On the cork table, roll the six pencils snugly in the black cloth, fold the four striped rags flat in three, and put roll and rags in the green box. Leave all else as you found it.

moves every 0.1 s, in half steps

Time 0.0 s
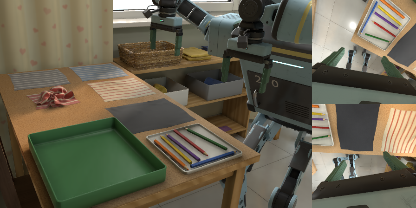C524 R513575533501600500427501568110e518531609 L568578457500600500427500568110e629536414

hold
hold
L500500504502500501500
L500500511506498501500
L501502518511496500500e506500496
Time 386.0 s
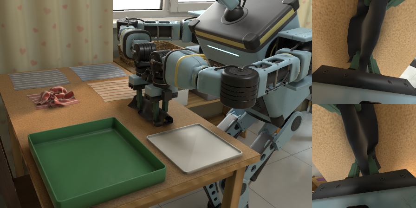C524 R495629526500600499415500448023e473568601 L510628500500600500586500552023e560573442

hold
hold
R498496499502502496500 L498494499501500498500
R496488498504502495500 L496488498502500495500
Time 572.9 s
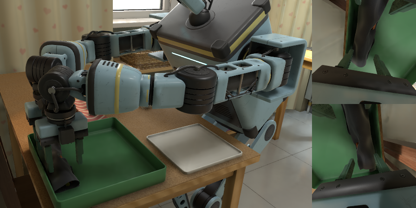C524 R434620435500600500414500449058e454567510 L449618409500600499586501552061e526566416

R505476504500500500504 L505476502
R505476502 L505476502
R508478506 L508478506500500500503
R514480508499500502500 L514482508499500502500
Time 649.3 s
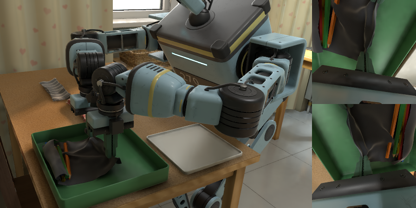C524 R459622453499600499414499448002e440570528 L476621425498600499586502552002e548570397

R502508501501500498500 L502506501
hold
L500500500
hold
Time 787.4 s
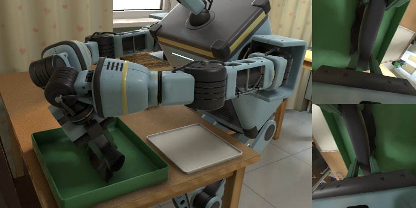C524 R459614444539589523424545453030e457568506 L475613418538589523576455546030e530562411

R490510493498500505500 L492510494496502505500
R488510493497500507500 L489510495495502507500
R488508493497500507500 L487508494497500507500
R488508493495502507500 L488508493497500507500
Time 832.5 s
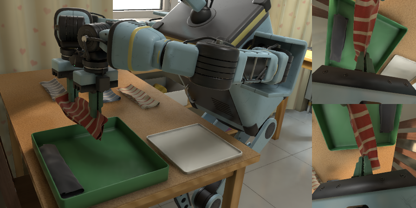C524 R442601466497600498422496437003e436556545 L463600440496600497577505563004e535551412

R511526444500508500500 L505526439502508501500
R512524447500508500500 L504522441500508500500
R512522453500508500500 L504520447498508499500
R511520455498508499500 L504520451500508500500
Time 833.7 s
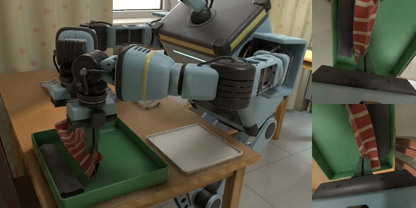C524 R448611442497600498415496448003e449561521 L465610414496600498585505553004e543558404

R502504490 L500504489
R501502494 L501502494
R502502496
hold
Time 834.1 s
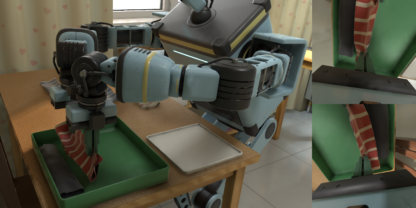C524 R448612441497600498415496448003e450561519 L465611413496600498585505552004e544558404

hold
hold
R500500500500502500500
hold
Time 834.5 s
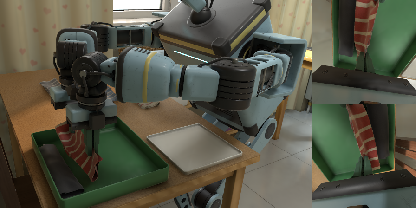C524 R448612441496600498414496449003e450561519 L465611413496600498585505552004e544558404

hold
hold
R491500496 L490502493
R481500489 L481502488
R479502489 L479502489
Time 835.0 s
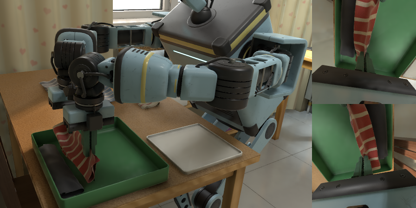C524 R447612440497600498414496449003e451561518 L464611412496600498585504552004e542559405

R482504490 L482502490
R488504493 L488504493
R492504494 L493504495
R496508498 L498508499
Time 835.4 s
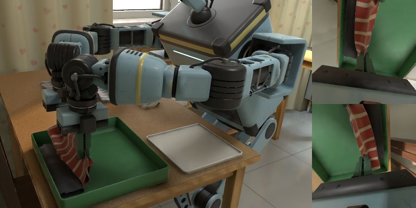C524 R443613438497600498414496449003e453562516 L460612410496600498585504552004e539559407

R500510500 L502510501
R504514502 L504514502
R505514502 L504514502
R505514504 L505514502
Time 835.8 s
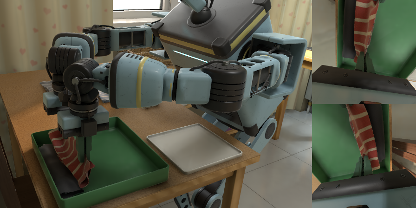C524 R444615438496600498414496449003e453563517 L461615410496600498585505552004e540561407

R505510504 L507510503
R508510506 L508510506
R510508507 L508508506
R510508507 L510508507
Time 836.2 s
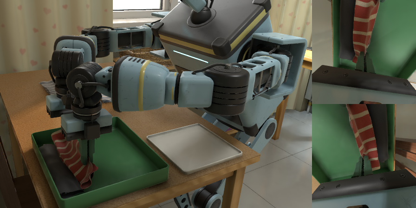C524 R446618440496600498414496449003e451565518 L463617411496600498585505552004e541562405

R510508507 L510508507
R510510507 L511510505
R510512507 L511512505
R511514505 L512512507e507498494
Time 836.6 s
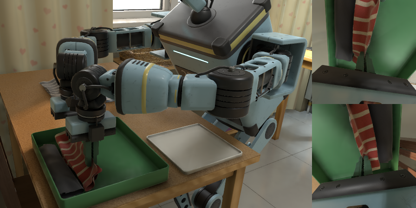C524 R448620441496600498414496449003e450566520 L465619412496600498585505552004e543563404

R511512505 L512512507
R510512507 L510512507
R510512507 L511514505
R510512507e495500511 L510512507
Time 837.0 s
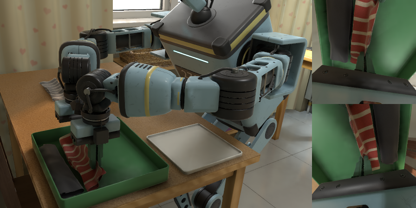C524 R450622442496600498414496449003e449568521 L467621414496600498585505552004e545563403

R510512507e496500505 L508512506
R510512507e496504505 L508514506500502500500
R508514506e496506509 L511514505
R507510503 L507508503
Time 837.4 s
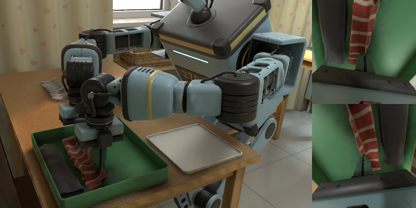C524 R452625444496600498414496449003e448568522 L469624415496600498586505552004e547564401

R505508502500500500500 L505506504
hold
hold
hold
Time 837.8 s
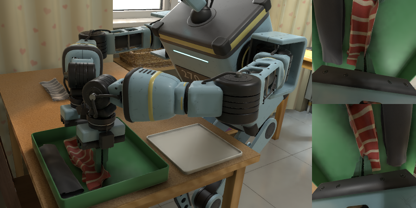C524 R453626444496600498414496449003e448569522 L470625416496600498586505552004e547565401

R503500503500500500510 L504500502500500500510
R507500505500500500519 L507500503500500500518
R508500506 L509500504
R509500504500500500510 L508500506500500500510
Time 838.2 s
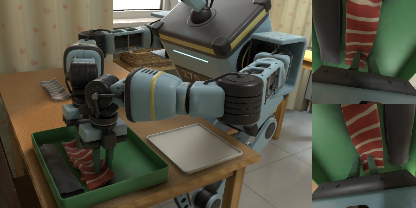C524 R454626445496600498414496449029e448569523 L471625416496600498586505552029e548565401

R511500505 L508500506
R510500507500500500510 L510500507500500500510
R508500506 L511500505
R508500506500500500508 L511500505500500500508
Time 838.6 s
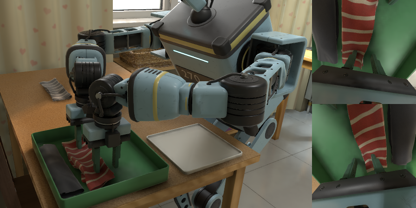C524 R456626446496600498414496448049e447569524 L474625418496600498586505552049e550565400

R508500506 L508500506
R509500504 L507500505
L505500502
hold
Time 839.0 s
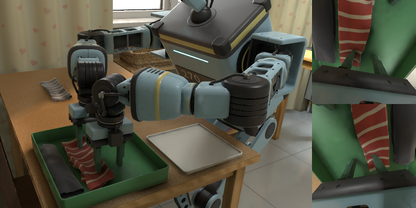C524 R458626447496600498414496449050e447569524 L475625418496600498585505552050e551565399

L500500500
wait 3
R503498503 L504500502
R507498505 L507500505
R508500506 L508500506
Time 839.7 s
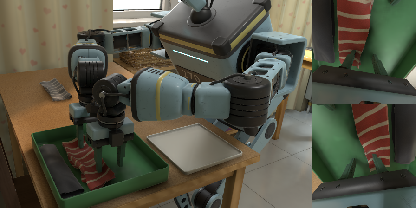C524 R459626447496600498414496449050e446569525 L476625419496600498585505552050e551565399

R510500507 L508500506
R510500507 L511500505
R511500505 L511500505
R511500505 L510500507
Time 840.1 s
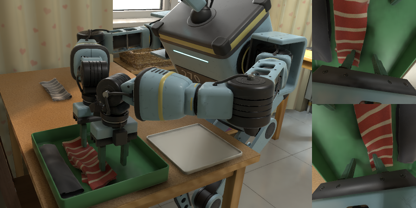C524 R461626449496600498414496449050e446569525 L478625420496600498586505552050e553565398

R512500507 L512500507
R512500507 L512500507
R512498507 L512498507
R512498507 L512498507
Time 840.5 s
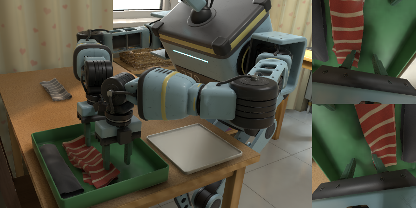C524 R463626450496600498414496449050e445569526 L480625422496600498586505552050e555565397

R510496507 L510496507
R509490504 L509490504
R509484504 L509484504
R507478505 L507478505e503482499
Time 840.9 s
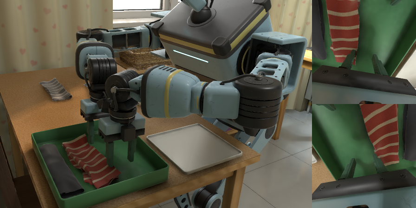C524 R465625451496600498414496449050e445568527 L482624423496600498585505552050e556564396

R503474503e497480501 L503474503
R495468498 L495470498
R488466493 L488466493
R480464487 L480462487
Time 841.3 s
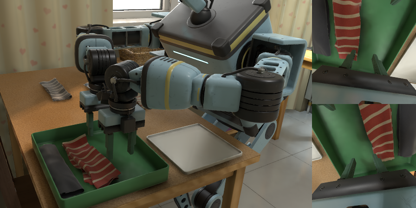C524 R465618451496600498414496449050e445564527 L482618423496600498585505552050e556560397

R476464485 L474464484
R478470486 L478470486
R483480488 L482480490
R492490494 L492490494
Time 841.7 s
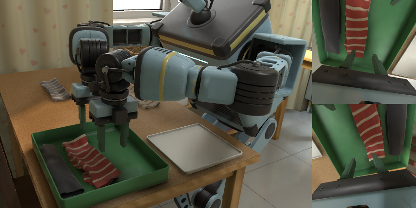C524 R460611448497600498414496449050e446561525 L477610420496600498586505552050e553558398

hold
hold
R480512500501500498495 L478512501501500498495
R460522498 L459522504e459502524
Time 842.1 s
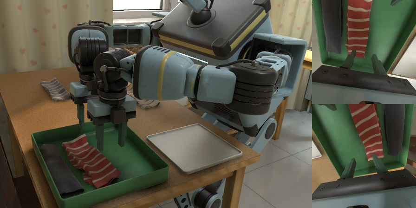C524 R459611448497600498414496448047e446562525 L475611419496600498585504552045e551558399

R453528497502500496495 L452528505502500496495e453510528
R460524498 L456526505e458514525
R469526497503500499495 L465528504501500498495e464516523
R471520496501500498500 L471520502501500498500
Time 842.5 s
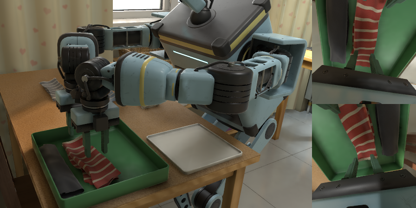C524 R449617447499600500414499448037e446565525 L466616420498600499586502552035e542561405

R481524498501500498495 L480522502501500498495
R487522501 L487524501
R494520499500500500495 L494522499500500500495
R498520499 L497520501
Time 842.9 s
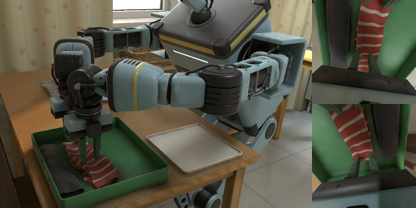C524 R446622447500600500414500448027e446567525 L463621421500600500586500552025e538563408

R500520500500500500495 L500518500499500502495
R500518500 L500518500
R500518500500500500495 L500518500500500500495
R500516500 L500516500
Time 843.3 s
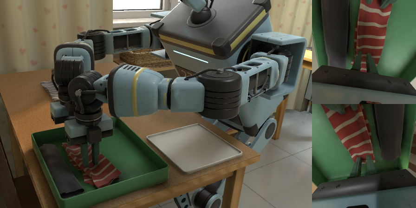C524 R446626447500600500414500448017e446570525 L462625421499600499586501552015e538566408

R500510500500500500496 L500510500
L500504500500500500497
L500500500
hold
L500500500
R500502500 L500502500
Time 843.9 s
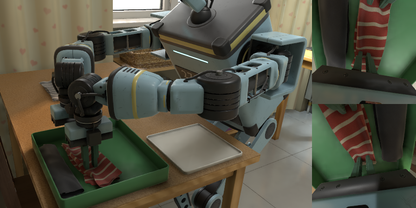C524 R446627447500600500414500448013e446570525 L462627421499600499586501552012e538566408

R500504500 L500506500
L500506500
L500506500
hold
